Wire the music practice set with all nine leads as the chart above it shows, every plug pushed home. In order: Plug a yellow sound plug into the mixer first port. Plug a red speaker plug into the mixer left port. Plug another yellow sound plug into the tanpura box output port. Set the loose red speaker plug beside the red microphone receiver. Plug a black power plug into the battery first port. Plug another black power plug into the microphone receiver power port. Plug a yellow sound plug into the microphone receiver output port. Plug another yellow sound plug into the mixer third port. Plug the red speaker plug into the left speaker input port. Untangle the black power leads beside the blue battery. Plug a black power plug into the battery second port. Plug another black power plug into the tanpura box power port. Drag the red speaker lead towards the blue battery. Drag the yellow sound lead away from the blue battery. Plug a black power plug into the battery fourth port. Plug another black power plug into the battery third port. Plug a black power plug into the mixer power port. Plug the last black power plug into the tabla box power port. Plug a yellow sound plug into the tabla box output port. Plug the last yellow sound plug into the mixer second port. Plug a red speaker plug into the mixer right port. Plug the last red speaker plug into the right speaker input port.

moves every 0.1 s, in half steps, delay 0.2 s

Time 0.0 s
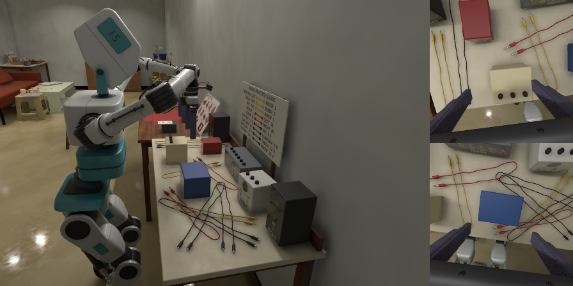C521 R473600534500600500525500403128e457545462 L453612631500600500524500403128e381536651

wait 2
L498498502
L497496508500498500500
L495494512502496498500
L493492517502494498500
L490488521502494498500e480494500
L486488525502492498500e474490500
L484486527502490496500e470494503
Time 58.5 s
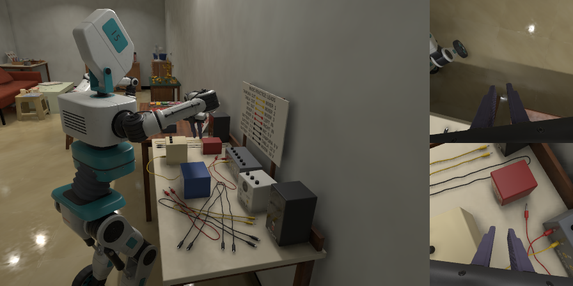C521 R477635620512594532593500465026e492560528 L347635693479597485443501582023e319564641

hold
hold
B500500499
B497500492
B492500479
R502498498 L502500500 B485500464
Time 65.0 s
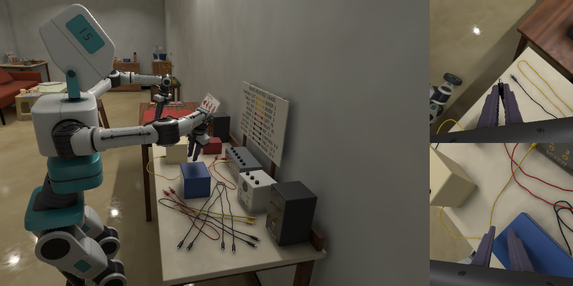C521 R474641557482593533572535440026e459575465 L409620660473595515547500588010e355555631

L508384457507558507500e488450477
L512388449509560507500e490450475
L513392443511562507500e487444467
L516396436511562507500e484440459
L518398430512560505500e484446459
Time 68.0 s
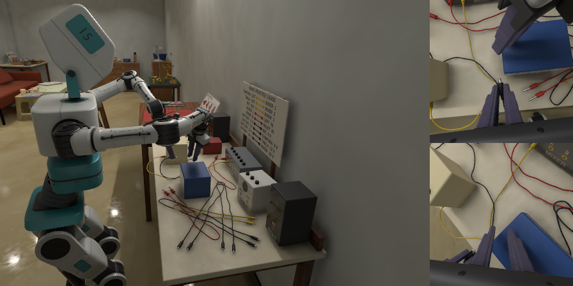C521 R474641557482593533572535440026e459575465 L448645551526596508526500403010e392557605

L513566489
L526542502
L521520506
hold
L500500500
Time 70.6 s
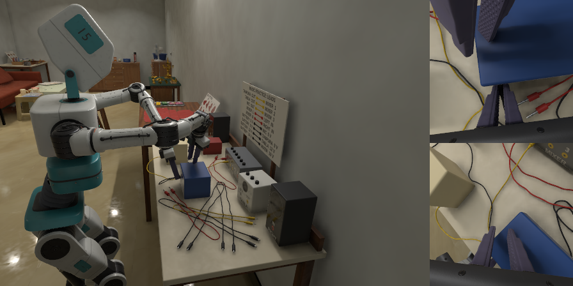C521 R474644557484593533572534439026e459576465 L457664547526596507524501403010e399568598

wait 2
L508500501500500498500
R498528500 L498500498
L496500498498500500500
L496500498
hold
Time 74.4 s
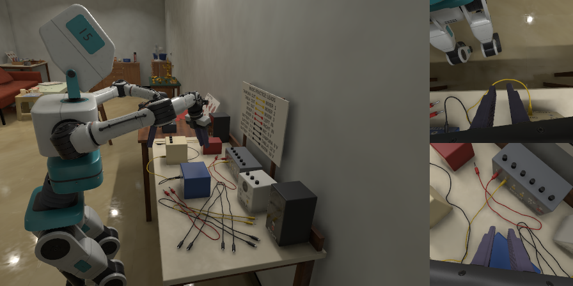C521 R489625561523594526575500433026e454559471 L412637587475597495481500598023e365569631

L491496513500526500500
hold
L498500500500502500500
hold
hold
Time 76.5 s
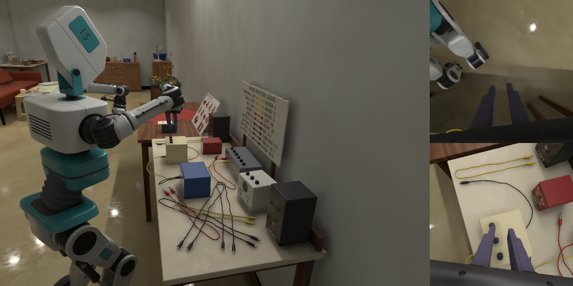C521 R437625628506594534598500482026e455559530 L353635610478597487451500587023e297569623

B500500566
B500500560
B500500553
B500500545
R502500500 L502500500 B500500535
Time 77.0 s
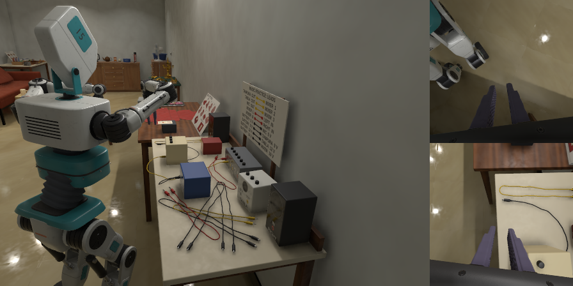C521 R399625648497594534600500510026e442559561 L324635608482597482429500571023e263569603

B500500525
B500500515
R504500498 L502500500 B501500506
B508500501
B520500499
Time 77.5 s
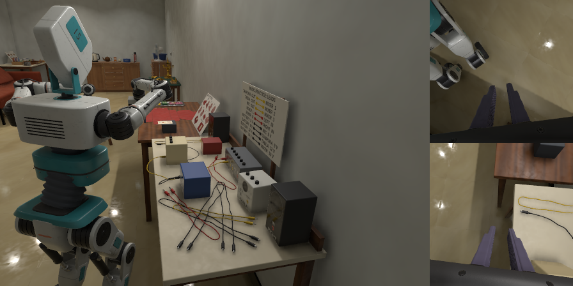C521 R387625652494594534598500518026e437559569 L315635606484597480423500564023e255569596

B533500499
B544500500
B553500500
R500502502 B559500500
B562500499
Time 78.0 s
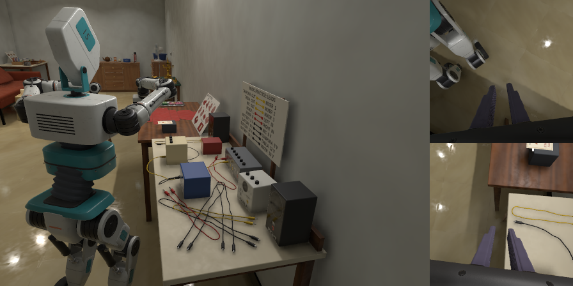C521 R391625667494594534598500518026e440559582 L319635621484597481423500564023e258569609

B562500499
B559500499
B553500500
B544500500
B534500500
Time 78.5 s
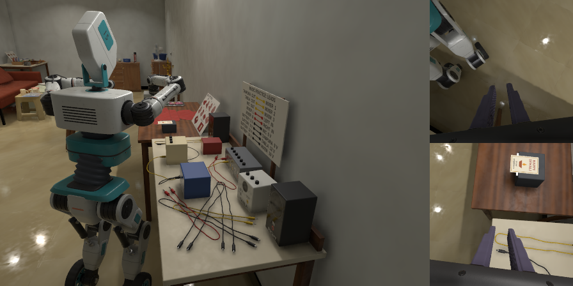C521 R399625700494594534598500518026e448559614 L327636654484597480424500565023e266569642

L500498498 B522500500
B509500499
B501500494
B498500485
B499500474
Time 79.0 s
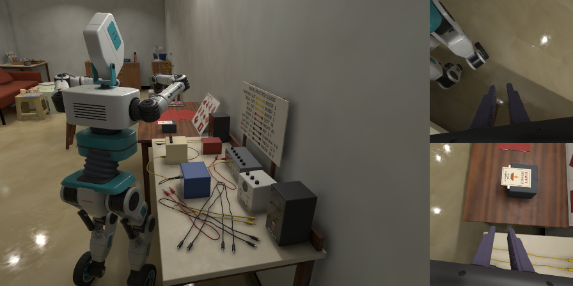C521 R403625713494594533598500517026e452559630 L330636668484597480424500565023e270569658

B501500462
R504500500 L502500500 B501500452
L502500500 B501500443
L502500500 B500500436
B500500430
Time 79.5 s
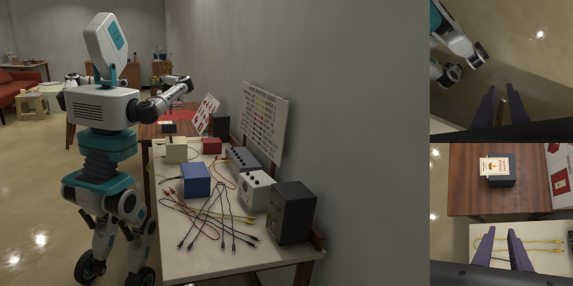C521 R423625705499594534600500504026e459559618 L345635670481597483433500575023e281569667

B500500426
R502500498 B500500424
B500500424
B500500425
L500500500500502500500 B500500428
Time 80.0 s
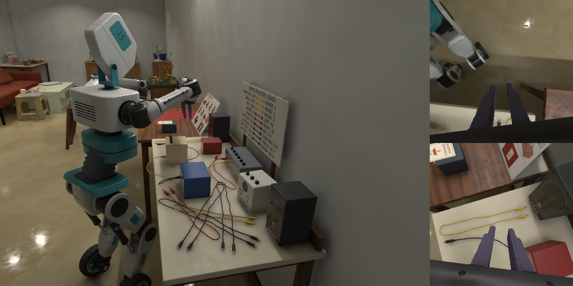C521 R460625682508594533597500476026e470559590 L375635670477597489456500590023e312569685

B500500433
B500500440
R498500502 B500500448
B500500458
B500500468
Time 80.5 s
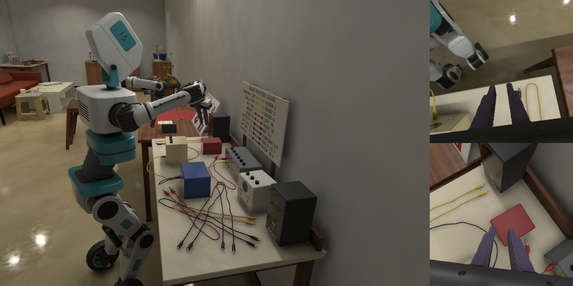C521 R487625653516594531588500452026e473559560 L402635663474597495482500598023e346569693

L498500500 B500500479
R498500502 L498500500500498500500 B501500490
L498500502 B507500498
B520500501
B531500501
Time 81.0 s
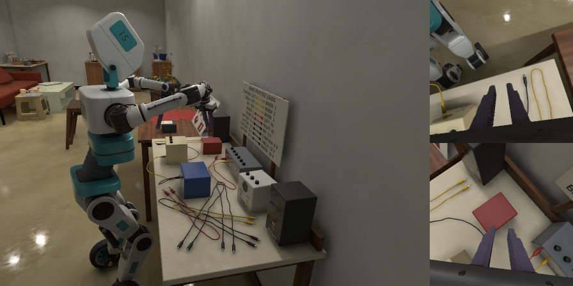C521 R494625642519594529583500445026e472559548 L411635659474597497490500599023e360569694

B531500500
B519500500
hold
hold
hold
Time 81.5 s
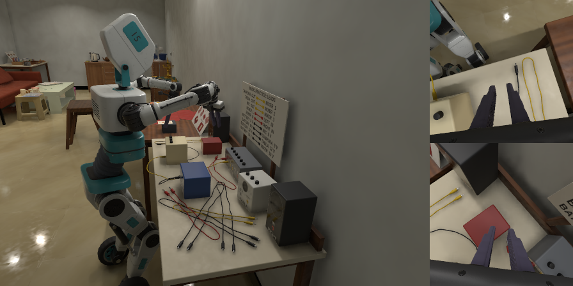C521 R505626650518594528583500445026e483559555 L421636667474596497489500599023e370569701

hold
hold
hold
L489510511
L476522526500502500500
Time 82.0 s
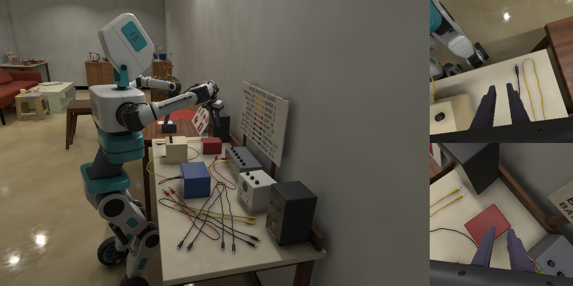C521 R504625649519594529583500445026e482559555 L420635666474597497489500599023e370569701

L459538540500504500500
L452554550500504500500
L456568546500504500500
L465574535
L480562520e478520504
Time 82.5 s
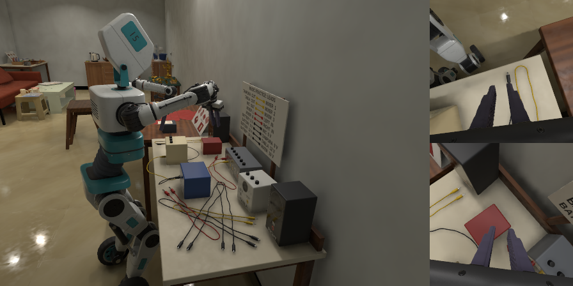C521 R504625649519594529583500445026e483559555 L411645676474597498492500600023e360573703

L493542507e498508500
L500520502
hold
L500500500
hold
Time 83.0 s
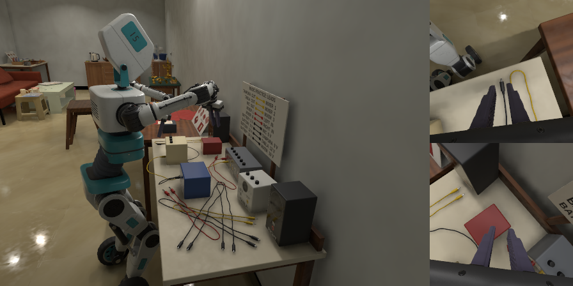C521 R504625649519594529583500445026e482559555 L408658679474597498493500600023e355578704

L500502500
L500520498
L500540498500498500500
L500552498500496500500
L502554498
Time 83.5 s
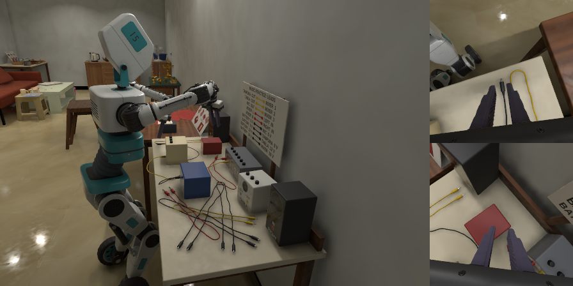C521 R504625649519594529583500445026e482559555 L408661679474597498493500600023e356579704

L502546498500498500500
L500532500
L500516500
hold
L500500500
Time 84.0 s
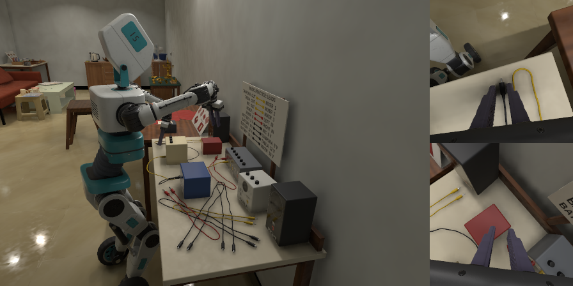C521 R504625649519594529583500445026e482559555 L408672679474596497490500600023e358585704

hold
L500500500500500498477
hold
L500500500500500500500
hold
hold
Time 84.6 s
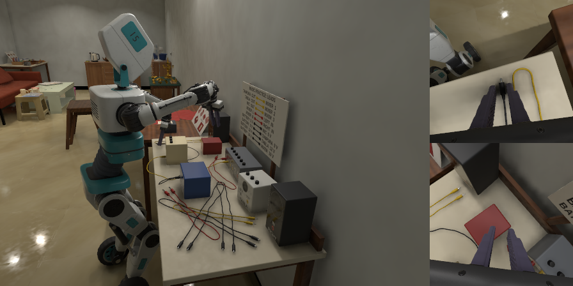C521 R504625649519594529583500445026e482559555 L408672679475597497490500600013e357585704

hold
R498502500500500502500 L500496500
R496514504503500510500 L506474499500494500500
R493528509508502521500 L518450498500484500500
R485548515515504535500e510522497 L548446496500456500500e528476496
R482564522522506546500e521572486 L580456491500428502500
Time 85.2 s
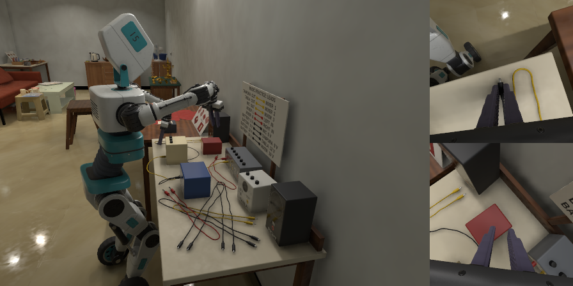C521 R504626649516594529583503445026e483561555 L408670679475597497488500599011e357584704

R480566526525506550500 L594472492500416502500
R486566519524504548500 L598486491500414500500
R487542517521504532500 L598492493500412498500e545502488
R491526511514504519500 L598494493502412498500e545498486
R497512506507502509500 L593494490502412498500e539496486
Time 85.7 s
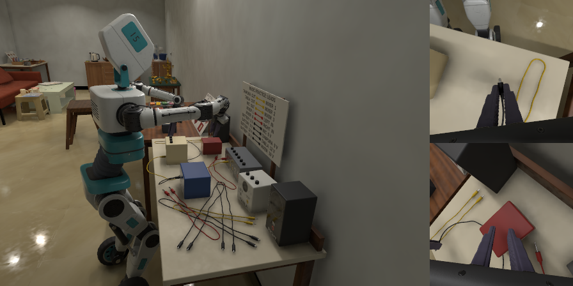C521 R499643655478585548569549447026e487583552 L431660676482596480426500567011e372581701

L585496486502412498500
R498498500 L575494481502412498500
L564494474500414498500
Re502500500 L553494467500412500500e506488497
L543496462500412500500e504482498
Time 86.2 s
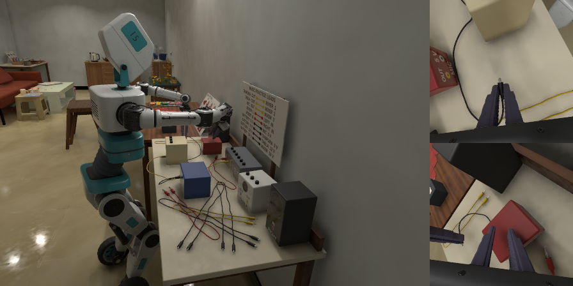C521 R498645656473581553565555448026e488585551 L455658672503597474401500489011e379581698

L528494455500412500500e502476498
L520494450500412500500e506472495
L514494449500414500500e515474491
L512494449498416500500e523472486
L510498449498416500500
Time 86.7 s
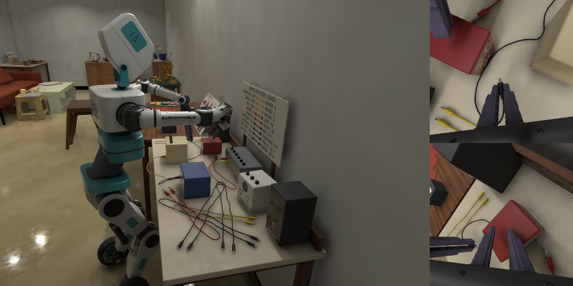C521 R498645656473581553565555448026e488585551 L463657662520597484435500424011e381576697

L512500451498416500500
L515510461500426500500
L517524470500442500500
L525534486500464500500
L532536499
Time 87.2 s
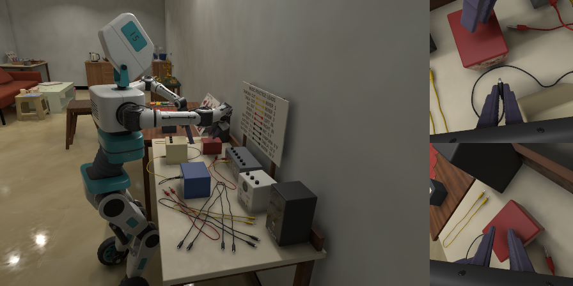C521 R498645656473581553565555448026e488585551 L467657648526596502505500400011e392571691

L524524504
L510508503
hold
hold
R500514500 L510500501500502498500e502496498
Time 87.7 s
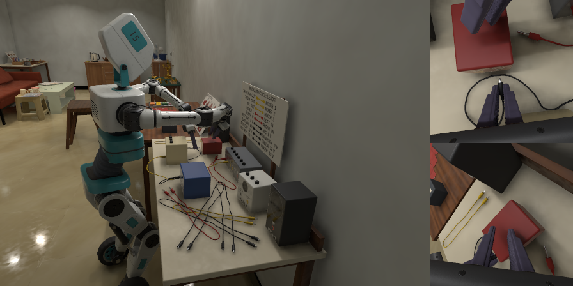C521 R498645656473581552565555448026e488585551 L473664647525597506521500402011e398575686

R500526500 L520502502500502496500e507498493
R500528500 L522502502
R500524500 L518500504
R500524500 L518500504
R498526500 L520502504
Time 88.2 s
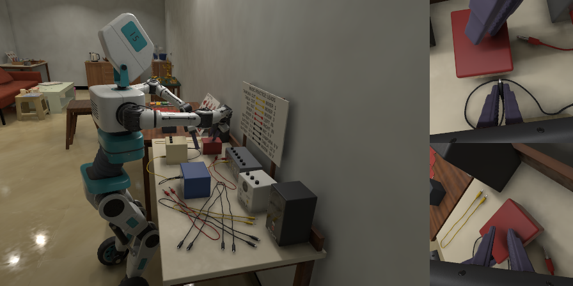C521 R498648656473581553565556448026e487587552 L476664647527596505520500402011e400575685

R494524499 L521502506500500498500
R490524499 L525500506501502494500
R488526499 L525500506503500490500
L525500506501500490500
R488526499496498504500 L519500506500500498500
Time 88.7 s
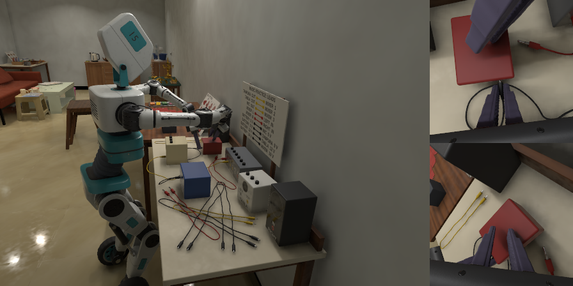C521 R498648656475581554566555449026e488587551 L479664648527596506520501402011e401576683

L516498505499500506500
L516498505498500500500
L518500504499500492500
L518500504501500490500
hold
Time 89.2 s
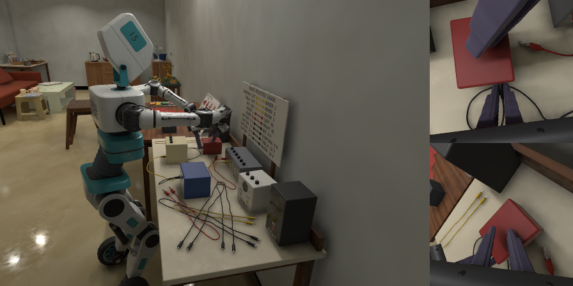C521 R498648656475581554566555448026e488587551 L480664648525597506520501402011e402576682

hold
R494526499 L506500501500500496500
R498526498 L496500500500500498500
L494500499498500500500
hold
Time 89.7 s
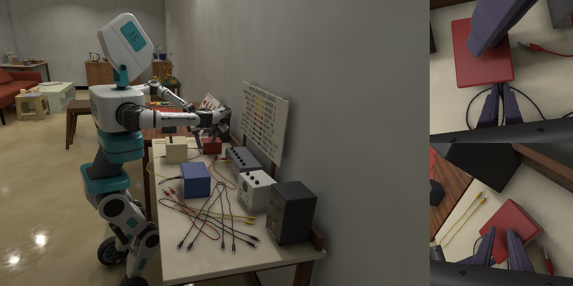C521 R498648656474581553566555449025e488587551 L480664648527596506520500402011e402576683

hold
L496500498500500502512
hold
hold
hold
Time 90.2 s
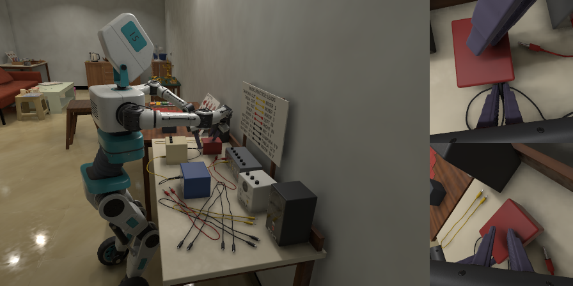C521 R498649656473580553565556449025e487587551 L480664648528596506520500402011e401576684

hold
hold
R498520500 L498498502
R498496500 L492482503e492482505
R498468498496500498500 L478462504e481466512
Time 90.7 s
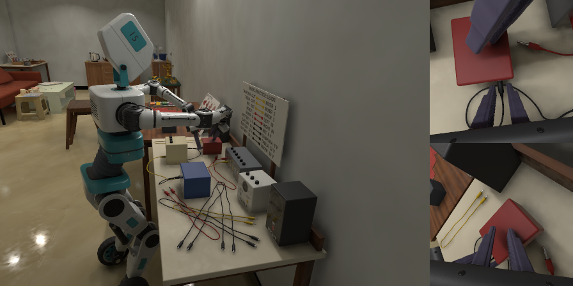C521 R498648656473580553565556449025e487587552 L479664648527596506520500402023e401576684

R502444498491502487500 L447456515
R506442495480504474500 L423464533500498502500
R509460493464506457500 L431484560498496502500
R515478489455508446500 L455502582498496502500
R515488489464508453500 L493510597e460510524
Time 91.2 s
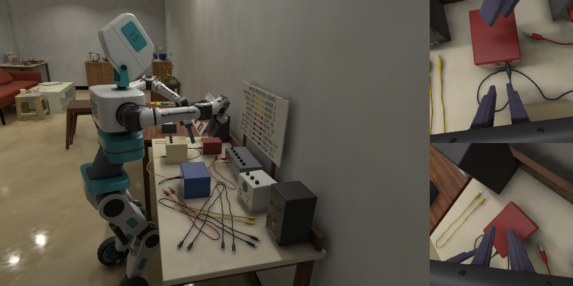C521 R499638655486589543571539441026e487578553 L466655653527596506521500402023e392569690

R511492493475506466500 L527510606500498502500e485510509
R510498495486504483500 L549508604e508518499
L557506601500498502500e521522492
L559506595e533522485
L556504583502498500500
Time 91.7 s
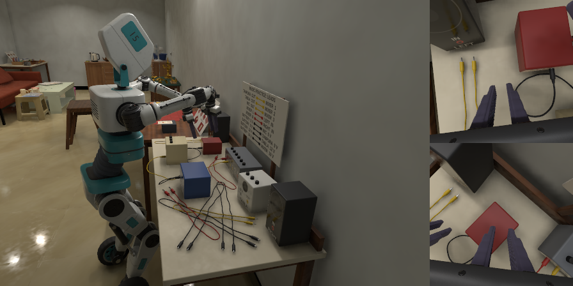C521 R502636653518597519573500432026e478565566 L471657680525597505523499403023e383572696

L542504563
L525502538502498498500
L514500517
L505500506
R500500500
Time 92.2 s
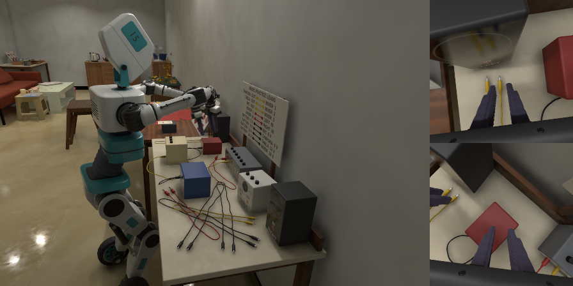C521 R501636653518597519574500432026e478565566 L482658698525597506524499403023e391578692

hold
L502504500
L500520502500508500500
L500542502500514500500
R500500500 L500554504500512500500
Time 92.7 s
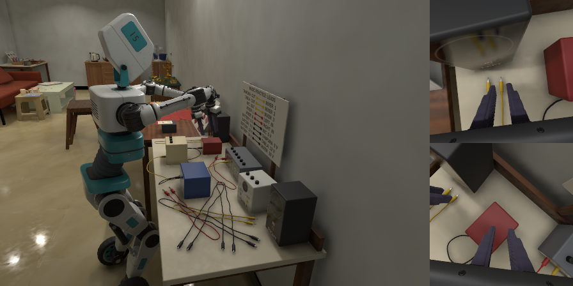C521 R501636653517597519573500432026e478565566 L482658698525597506524500403023e391578692

L500552502500508500500
L500542500e508516495
L500532500
L500518500
hold
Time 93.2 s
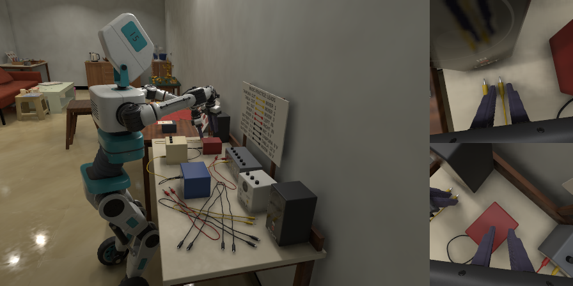C521 R501636653517597519573500432026e478565566 L482671699525597504516500401023e392585691

hold
hold
L500500500500500500477
hold
hold
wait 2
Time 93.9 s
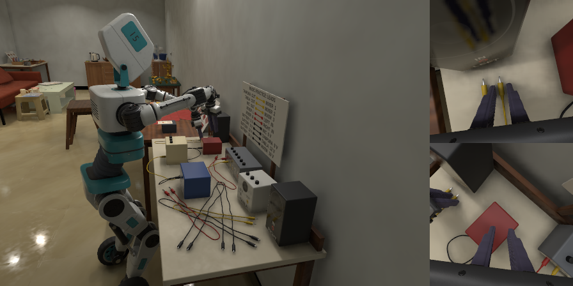C521 R501636653517597519573500432026e478565566 L482673699525597504516500401011e393586691

hold
R498506504507498507500 L500486496
R493516513516498519500 L497460490
R486530523527496536500e527548467 L487438467
R481542536541494553500e531576461 L472430434500498500500
R485538535543494552500 L459438405
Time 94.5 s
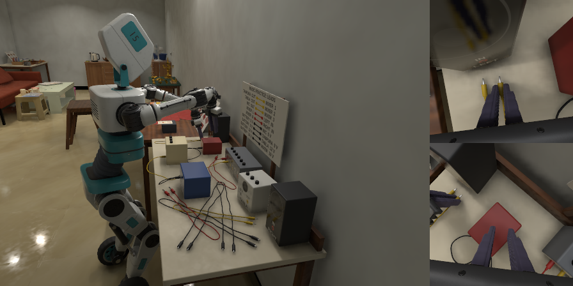C521 R501637655511596525574509433026e480567564 L481669698526597504516500401010e392583692

R492526527533496537500 L452450392498498502500e477450508
R495514516520498520500 L450462386498498502500
R497506506509500509500 L452476384498498502500
L465504403498498502500
L486538437
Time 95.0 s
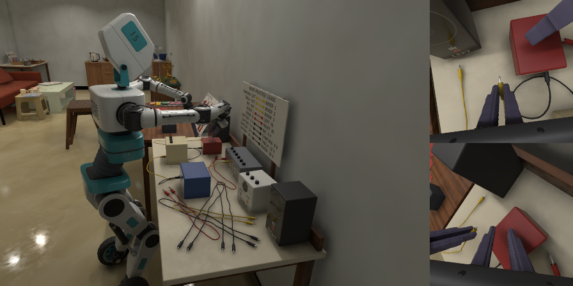C521 R497645662475581552564555446026e485585558 L469653670526596505518500402010e385569695

L507560469e531520485
L524556494e529522485
L522538502e521524490
L512516503
hold
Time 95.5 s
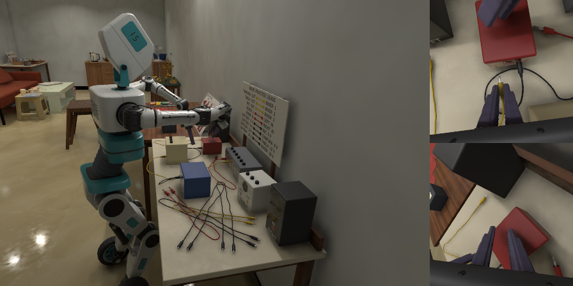C521 R497645662474581553564555446026e485585558 L469663658525597505518500402010e392574691

hold
hold
R500512500 L508500499500498498500
R500524500 L518500496502498496500
R500530500 L520500498
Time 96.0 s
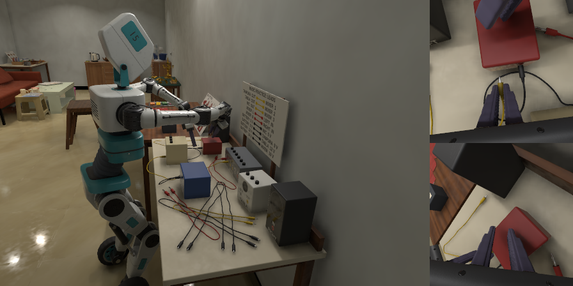C521 R497646662474581553564555446026e485585558 L470664658526597505519500402011e392574691

R500526500 L518500500
R500524500 L516500505
L516502505
hold
hold
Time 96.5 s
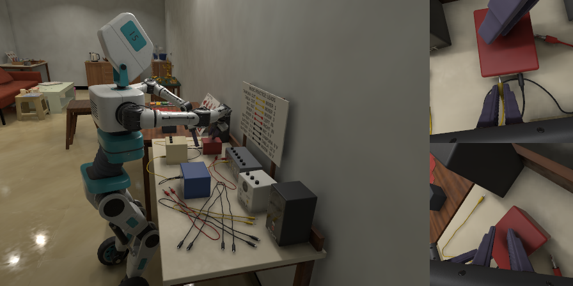C521 R497648662474580554564556447025e485588558 L475664658526596505519500402011e395575689

L506498501
hold
hold
R494524499 L518498504500500496500
R490524499 L531500507499500494500
L529500505501500492500
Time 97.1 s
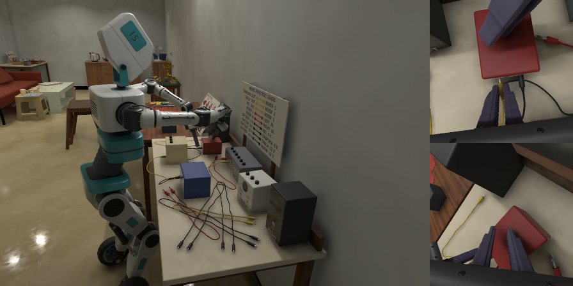C521 R497648662475581553564556447025e485588558 L475664659526596506519500402011e395575689

R488526499 L525500506503500490500
L516500505500500498500
L516498505498500504500
L518498504500500500500
L518500504501500492500
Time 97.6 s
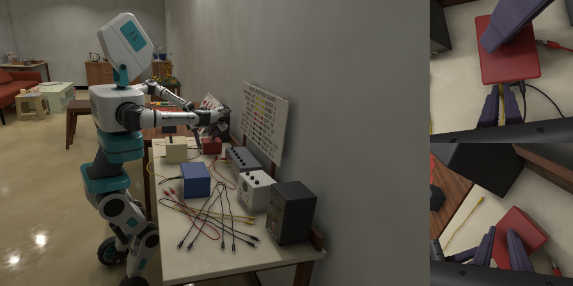C521 R497648662476581554565555447026e485587557 L478664659526597505520500402010e396576688

hold
hold
R494524499 L506500501500500496500e496494502
R498526498 L496500500500500498500e496490502
L494500499
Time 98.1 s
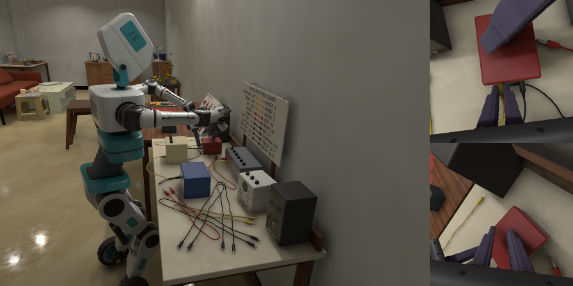C521 R497648662476581554565555447026e485587557 L478664659526597506520500402011e397576687

R498524498
L496500498498502502500
hold
hold
R492528499 L510500501500500498500
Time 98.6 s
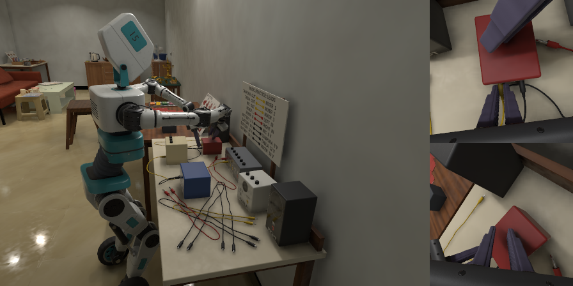C521 R497649662475580554564556447025e485588557 L478664659527596505519500402011e396575688

R488530497 L522500502501500494500
R486532497 L526502504503500486500
L528502503502500480500
L527500506498500498500
L527496506496500518500
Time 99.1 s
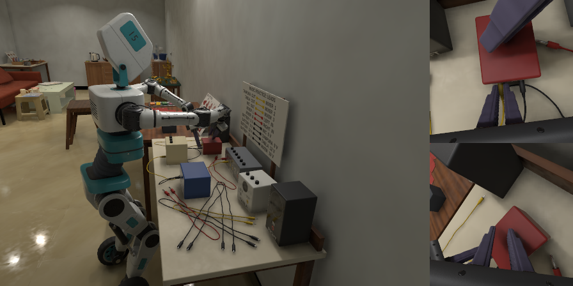C521 R497648662477580555565555447026e485588557 L478665659530595507520501402011e396575688

L527498506498500504500
L528502503504500478500
L528500503502502478500e489492509
L528498503499502492500
hold
